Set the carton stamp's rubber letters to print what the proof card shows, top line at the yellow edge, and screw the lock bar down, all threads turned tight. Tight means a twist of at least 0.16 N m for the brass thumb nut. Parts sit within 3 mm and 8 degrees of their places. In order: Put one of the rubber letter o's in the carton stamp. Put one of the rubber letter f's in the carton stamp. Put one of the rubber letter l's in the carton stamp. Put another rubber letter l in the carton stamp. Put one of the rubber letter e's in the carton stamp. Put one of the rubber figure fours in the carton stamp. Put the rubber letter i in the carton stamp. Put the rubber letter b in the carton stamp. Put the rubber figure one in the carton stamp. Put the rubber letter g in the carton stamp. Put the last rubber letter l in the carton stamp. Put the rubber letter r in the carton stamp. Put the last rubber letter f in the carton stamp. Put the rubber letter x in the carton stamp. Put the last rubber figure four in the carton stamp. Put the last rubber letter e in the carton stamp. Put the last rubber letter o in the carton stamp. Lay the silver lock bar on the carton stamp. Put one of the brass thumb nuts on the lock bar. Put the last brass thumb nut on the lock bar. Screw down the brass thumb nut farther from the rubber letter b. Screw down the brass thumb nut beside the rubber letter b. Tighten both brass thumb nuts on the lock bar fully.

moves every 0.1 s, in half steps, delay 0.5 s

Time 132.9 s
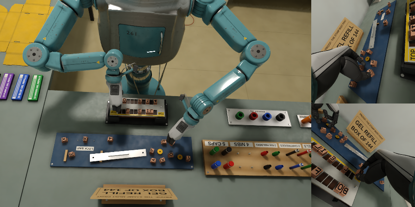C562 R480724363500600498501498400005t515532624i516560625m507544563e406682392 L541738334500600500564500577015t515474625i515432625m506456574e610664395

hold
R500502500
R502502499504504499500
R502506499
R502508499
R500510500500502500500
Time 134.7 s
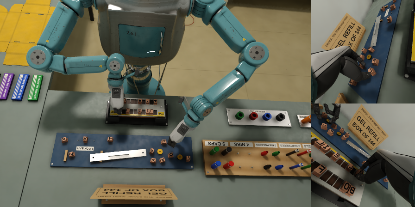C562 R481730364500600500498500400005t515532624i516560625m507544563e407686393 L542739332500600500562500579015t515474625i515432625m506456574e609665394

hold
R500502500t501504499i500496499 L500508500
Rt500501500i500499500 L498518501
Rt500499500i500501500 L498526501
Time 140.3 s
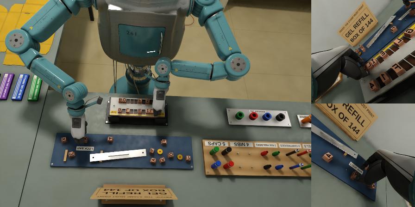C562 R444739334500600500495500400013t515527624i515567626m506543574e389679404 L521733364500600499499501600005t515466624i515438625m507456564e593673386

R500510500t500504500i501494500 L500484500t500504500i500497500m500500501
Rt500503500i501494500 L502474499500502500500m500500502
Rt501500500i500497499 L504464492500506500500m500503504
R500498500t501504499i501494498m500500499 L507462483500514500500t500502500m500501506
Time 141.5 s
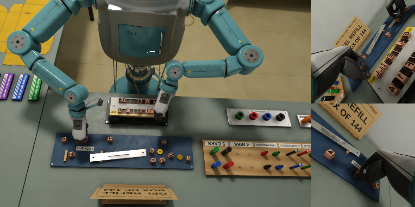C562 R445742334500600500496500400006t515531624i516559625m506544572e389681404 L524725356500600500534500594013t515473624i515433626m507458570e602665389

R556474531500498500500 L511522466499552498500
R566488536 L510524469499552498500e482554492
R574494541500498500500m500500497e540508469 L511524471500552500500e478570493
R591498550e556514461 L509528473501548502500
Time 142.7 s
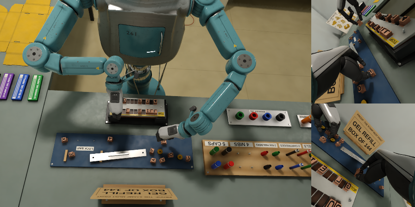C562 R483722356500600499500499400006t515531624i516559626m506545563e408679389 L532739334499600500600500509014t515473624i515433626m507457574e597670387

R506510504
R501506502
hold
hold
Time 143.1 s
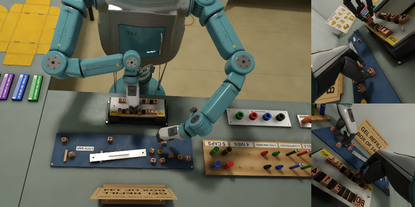C562 R497724363500600499500499400006t515531624i516559626m506545562e423683385 L532739333500600500600500508014t515473624i515433626m507457574e596671387

hold
hold
R502500499501502502500
R501502497
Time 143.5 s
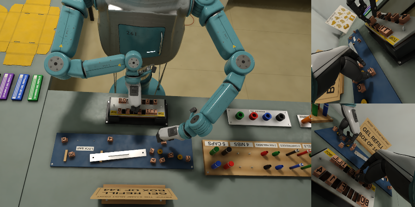C562 R498725364501600498501498400006t515531624i516559626m506545562e425685385 L532739333500600500600500508014t515473624i515433626m507457574e596671387

R502504495503502503500 L500500500500502500500
R501508496503502501500
R499510498
R498510501
R500510500
R500510500
R500512500
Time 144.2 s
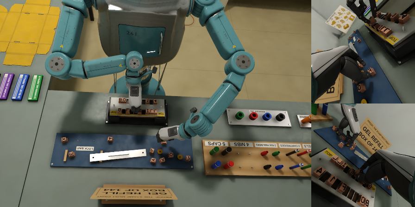C562 R499726364499600499500499400006t515531624i516559626m506545562e426685385 L532739333500600500600500508014t515473624i515433626m507457574e596671387

R500512500
R500510500
R500510500
R500510500
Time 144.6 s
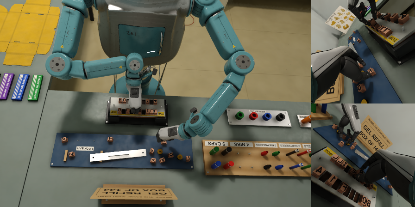C562 R499728363499600500499500400006t515531624i516559626m506545562e426686385 L532739333500600500600500508014t515473624i515433626m507457574e596671387

R498512501
R500510500
hold
hold
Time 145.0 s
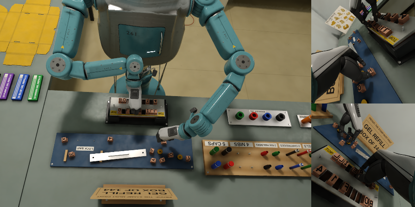C562 R499730363499600500499500400006t515531624i516559626m506545562e426687386 L532739333500600500600500508014t515473624i515433626m507457574e596671387

R500500500t501507498i501494498 L500508500
R500502500t501503499i501497499 L500518500
Rt500499500i500501500 L500526500500502500500
Rt500499500 L500528500t501498500i500503500
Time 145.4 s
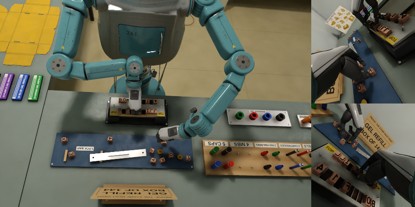C562 R498732364499600500499500400006t515531624i516559626m506545562e426688386 L532739333500600500600500508014t515473624i515433626m507457574e596671387

R500498500t500498500i500502500 L502526499t501495500i500506500
R500494500t500499500i499500500 L502520499t500495500
R500484500t500498500i499502500e502486493 Lt500496500i500506500
R497474499t500495500i499507500m500499503 L498504501t500496500i501506500
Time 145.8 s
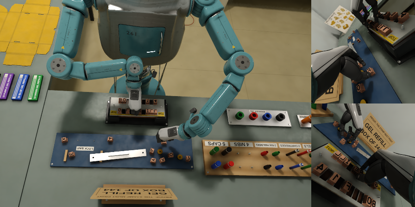C562 R499733364499600500499500400007t515531624i516559626m506545562e426688387 L532741333500600500600500508014t515473624i515433626m507457574e596672387

R490464495500502500500t500496500m500499504 Lt500499500i500503499
R474460488500506500500t500499500m500499508 L500500500t501495498i501506497m500500498
R442472476500522500500i500501500m500500505 L501488502t501492497i501507497m500500497
R413490466500538500500m500500503 L501472502
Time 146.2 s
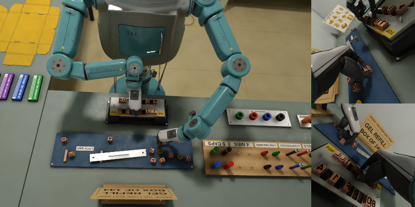C562 R499732364499600500499500400010t515528624i516561626m506545562e426688386 L532746333500600500600500507008t515470624i516437626m507457574e594675387

R396500459502550499500m500500502e445496518 L498446501498492501500t500492498i501507498m500500497
R393502458500556500500m500500502e449494518 L497428503500480500500m500500497
R400504460500554500500m500500502e457496518 L493428509500460500500i501508498m500500497e539436509
R410508464500550500500m500500502e465496515 L487438517500444500500e538422510
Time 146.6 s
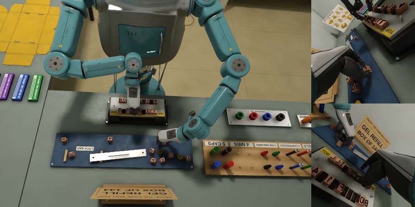C562 R496725362499600500497500400016t515525624i515568626m506544567e424684385 L532746333500600500600500507006t515469625i516440625m507457574e594675387

R418512468501544502500m500500502e469484509 L481450524500440500500t501492498m500500497
R428512471499540503500m500500502e475482507 L477464530501444502500
R433514473498536501500m500500502e480492509 L473476537501448502500e511474507
R433518473500538500500e483502511 L470482541503448501500m500500497e508518505
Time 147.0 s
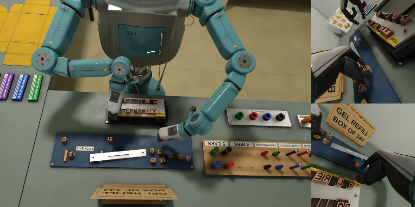C562 R476724354500600500465500407015t515526624i515568626m506544570e413683388 L532736334500600500599500513005t515468624i516440625m507456570e598669388

R425524470500542500500 L463490545501438502500e498548501
R415530465498548501500 L458494549498430501500e476548487
R408534463498552501500 L451496554498422501500m500499498e449540472
R405536462500552500500 L450496556499420503500e424534462
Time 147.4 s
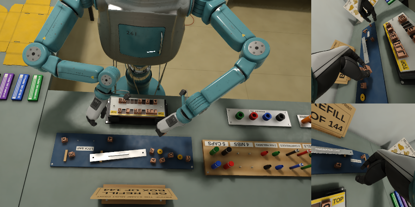C562 R458726347500600500436500423015t515526624i515567626m506543573e406681391 L528726338501600499586500551005t515468624i516440625m507456567e604654389

R416530467500542500500 L454500555498428501500
R434526475498528501500 L462504548498440501500e411522466
R455516482498514501500 L469506539500458500500e427512475
R472510489 L477510530500478500500e450510486
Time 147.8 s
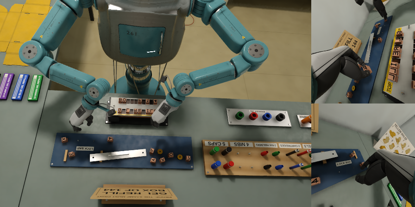C562 R443731341500600500415500447015t515526624i515567626m507543574e402682394 L521723348500600500557500582005t515468624i516440625m507456564e603660389

R487504494 L487514517
L495514508499498498500
hold
L499504503
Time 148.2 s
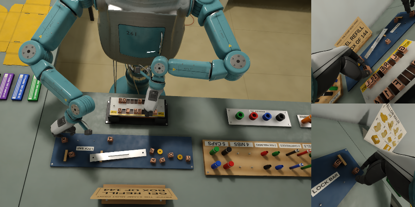C562 R425738334500600500403500475015t515526624i515567626m507543574e401683395 L511723359499600499510502600006t515468624i516440625m507455563e587667382

hold
L500500500
hold
hold
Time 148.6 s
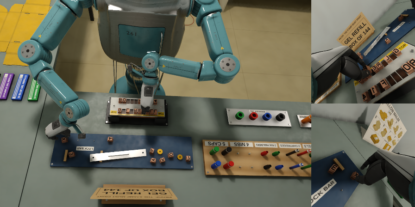C562 R421739332500600500403500477015t515526624i515567626m507543574e400683395 L508725364500600498500502600006t515468624i516440625m507455563e580669380

hold
L500500500502498499500
L499502498504496499500
L499506496504496499500
L499508498
L500510500
L500512500
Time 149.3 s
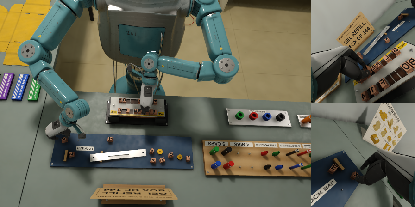C562 R421739332500600500403500477015t515526624i515567626m507543574e400683395 L508726364500600498500502600006t515468624i516440625m507455563e580669380

L500512500
L500512500
L500512500
L500512500
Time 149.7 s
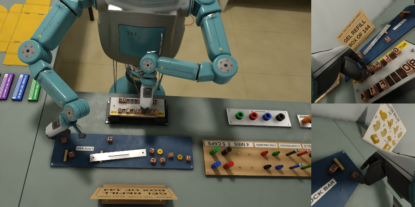C562 R421739332500600500403500477015t515526624i515567626m507543574e400683395 L508727364501600500497500600006t515468624i516440625m507455563e579669380

L500512500
L500512500
L500510500
hold
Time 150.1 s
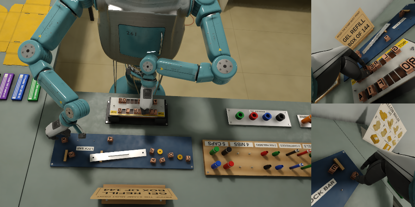C562 R421739332500600500403500477015t515526624i515567626m507543574e400683395 L508729364501600500497500600006t515468624i516440625m507455563e579671380

hold
hold
R500508500 L500502500t501495499i501504499
R500518500500498500500 Lt500499500i500501500
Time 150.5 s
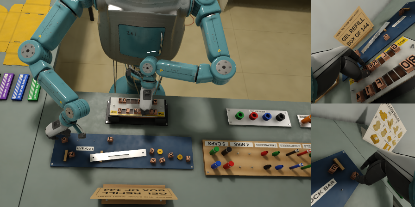C562 R421739332500600500403500477015t515526624i515567626m507543574e400683395 L508732364501600500497500600006t515468624i516440625m507455563e579672380

R502526499 Lt500501500i500499500
R502530499t500503500i500495500 Lt500501500i500498500
R500528500t500505500i500493500 L500498500t500502500i500498500
R498522501t500505500i501492499 L500494500t500499500i500501500
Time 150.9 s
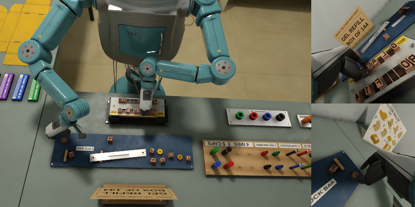C562 R421739332500600500403500477015t515526624i515567626m507543574e400683395 L508732364501600500497500600006t515468624i516440625m507455563e579673381

Rt500505500i501492499 L500484500t500504500i499497500
Rt500502500i501495500 L499474498t500503500i499495500m500500502
Rt500503499i500496499 L494464494502504499500e498472494
Rt501508497i501492497m500500497 L484460486502512499500i500497500m500501505e495466493
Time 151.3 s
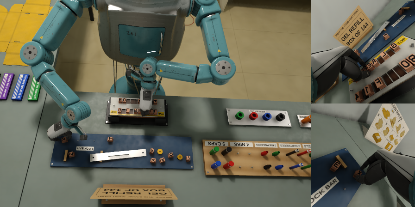C562 R422745332500600500403500476012t515527624i515565626m507543574e402685396 L508733364501600500497500600009t515470624i516438626m507455563e579673381

R500490500 L465474474501536496500m500503505e493468492
R502472499t501510498i501492498m500500497 L448492463499560492500m499501507e491474493
R503440501500496500500m500500497 L441502454497576491500e492476495
R506418504500490500500m500500497 L438508452495584493500e490480495
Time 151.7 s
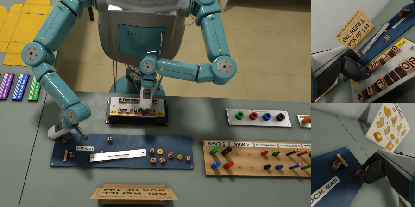C562 R421746332500600500403500476007t515530625i516560626m506543574e402686396 L507729364501600500498500600013t515473624i515435626m507455563e579672380

R525408516501474502500i502491497m500500497 L439514454494588494500m500500502e485486495
R548414532501458502500 L439520454494588494500m500500502e475490494
R572440546500448500500t501508498m500500497 L441528455492588495500m500500502e464492494
R586470556502446499500 L444532458490586497500m500499502e451490494
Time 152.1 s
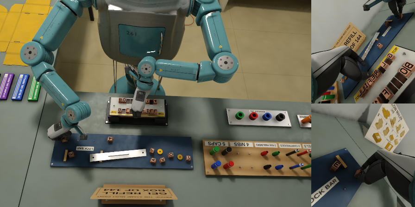C562 R422742332500600500403500475006t515531624i516559626m507544571e402685396 L499724357505600500528499596014t515473624i515433626m506458570e577665379

R584492555503452501500 L453532464491576499500e450500497
R575500549500458500500m500500497 L461528468492564501500
R573502548500458500500 L466530472492556501500
R583502553502452499500e515504488 L469528473494546500500
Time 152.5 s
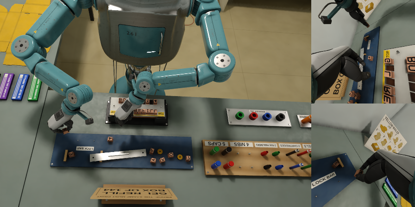C562 R429724337499600499411499454005t515531625i516559626m507544568e396678396 L487728347508599491579499561014t515474624i515432626m506457573e573661377

R594500560502448499500m500501499e524504483 L473526478496536499500
R597500563500446500500e529508481 L479520484496522501500
R597500563500444500500e536510481 L488512491496510501500
R595500563500444500500e541510479 L494506496
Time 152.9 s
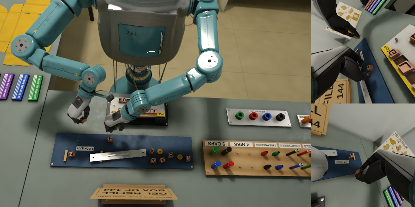C562 R446722348499600499432498427005t515531625i516559626m507544565e396678397 L477734340503598482599500514014t515474624i515432626m506456574e563662377

R592500560502450499500e545510477
R581502554502460499500e549512478
R567504544499474498500e551512482
R550510531499488498500
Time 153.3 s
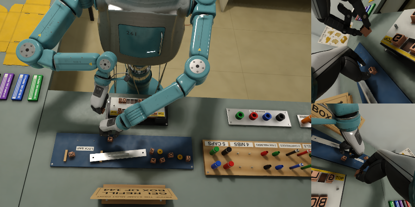C562 R465722361499600498464498407006t515531625i516559626m507545563e401680394 L471739336498598480600500492014t515474624i515432626m506456574e554672379

R533512520502496499500
R517512511
R506510504
hold
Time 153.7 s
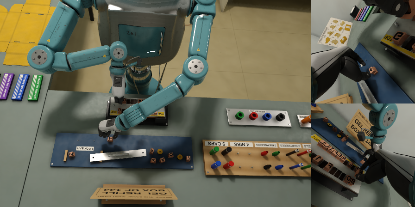C562 R483722373499600498497498400006t515531625i516559626m507545563e411682389 L471739335498598479600500491014t515474624i515432626m506456574e552673379

R500502500
hold
hold
hold
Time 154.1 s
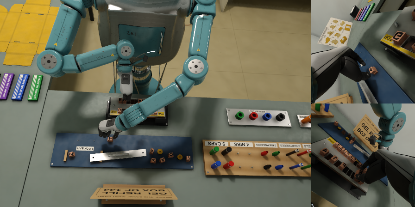C562 R489725377500600499500499400006t515531625i516559626m507545563e418685387 L471739335498598479600500491014t515474624i515432626m506456574e552673379

hold
R501502497501504502500
R501506496501506502500
R501508497
R500510500t502509498
R500510500
R500510500
R500512500
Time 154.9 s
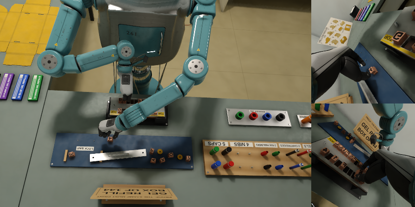C562 R489725377499600499499499400006t515531625i516559626m507545563e419685387 L471739335498598479600500491014t515474624i515432626m506456574e552673379

R498512501
R498510501
R500510500
R502510499
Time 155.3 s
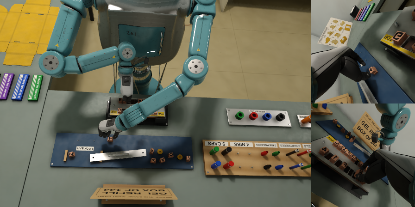C562 R489727376499600499497499400006t516531625i516559626m507545563e419686387 L471739335498598479600500491014t515474624i515432626m506456574e552673379

R500510500
R499512498
R499510498
hold
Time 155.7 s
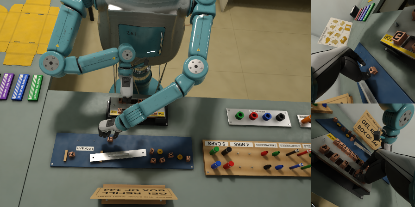C562 R489730376499600499497499400006t516531625i516559626m507545563e419687388 L471739335498598479600500491014t515474624i515432626m506456574e552673379

R500502500i500493498
hold
hold
Rt501506498i501495498 L500508500
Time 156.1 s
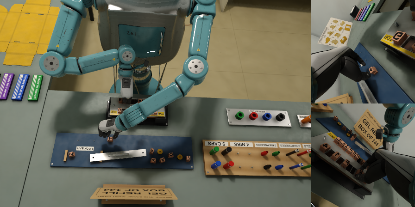C562 R489732376499600499498499400006t516531625i517558626m507545563e418688389 L471739335498598479600500491014t515474624i515432626m506456574e552673379

R499502498t500501500i500499500 L500518500
Rt500499500i500501500 L500526500e493528509
Rt500499500i500502500 L501530497t500498500i500504500e491530510
R500500500t500498500i500502500 L502528499t500495500i500506500
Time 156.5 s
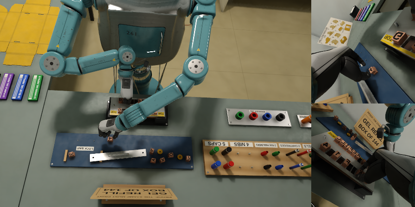C562 R489732376499600499498499400006t516531625i516559626m507545563e418689389 L471739335498598479600500491014t515474624i515432626m506456574e552673379

R500494500t500501500i501500500 L500520500i500506500
R500484500t501497500i500504500 L500510500t500496500i500507500
R500476500t500496500i499507500m500501503 Lt500496500i501506500
R495466498m500500505e500480489 Lt501499500i501503499
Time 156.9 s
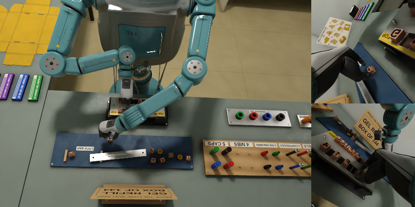C562 R489733376499600499497499400008t516529625i516559626m507545563e418689389 L471742335498598479600500491014t515474624i515432626m506456574e551676380

R484460491500504500500t499500500m500497506e490474491 L500498500t501495498i501506497m500500498
R456472471500514500500m499499506 L500488500t501492498i501508497m500500497
R428488454500524500500t499502499m499501504 L500470500500502500500i501507498
R407498444500536500500m500501504 L501444502500506500500t501491498i501507498m500500497
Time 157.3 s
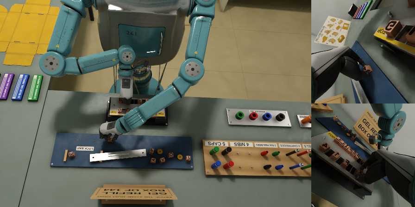C562 R489731376499600499497499400010t516528625i516561626m507545563e418688389 L471746335498598479600500491007t515469624i515438626m506456574e550679381

R402500442500546500500 L506420504500514500500m500500497
R402500440500550500500m500500502e449484523 L521412518502536499500m500500497
R403500439500550500500m500500502e456480520 L540420534502558499500m500500497
R406498434500550500500 L557444552501568502500
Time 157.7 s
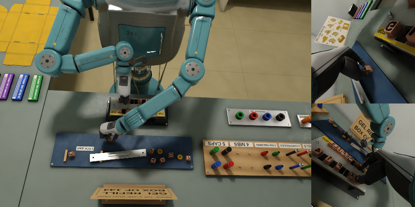C562 R485724374499600499493499400015t515525625i515568626m507543569e415684388 L471745335498598479600500491006t515469624i516441625m506456573e551678381

R411498430500550500500 L569468562501570502500m500500497e554492497
R428500420498548501500 L578490569502572499500
R447502407498548501500 L580498569502572499500m500500497
R466516402500548500500 L578502569504572501500
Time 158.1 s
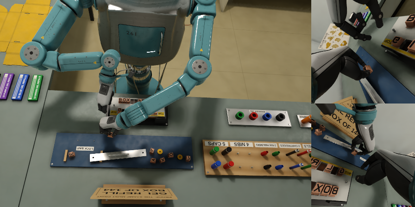C562 R465724362499600500463500407014t515526624i515568626m506544573e402681393 L473731337496598479598500479006t515469624i516440625m506456569e555672379

R479532401500548500500 L578502569504572499500m500500497
R472548412498546501500e566508465 L577502570502570499500e536498506
R461554427496542501500 L576502568502568499500e536494506
R459548445496530501500 L567502563502558499500e534496507
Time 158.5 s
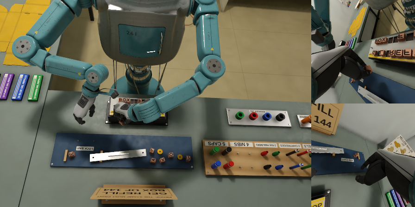C562 R447724346500600500433500426014t515526624i515568626m506544574e397679396 L486722349486598484576500434006t515469624i516440625m506456566e567669378

R467538461498516501500 L558506554504544499500
R478526474498506501500 L545510541504526499500
R488516483 L530512530502512499500
L517514517
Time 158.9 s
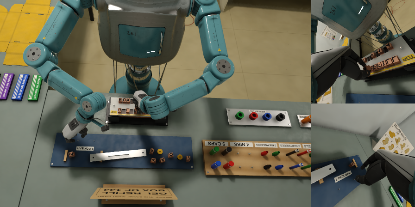C562 R440730326500600501411501454014t515526624i515568626m506544574e409680389 L502722364480598493534500406006t515469624i516440625m507456563e576671380

R499502498 L507512508
L503508503
hold
L500500500
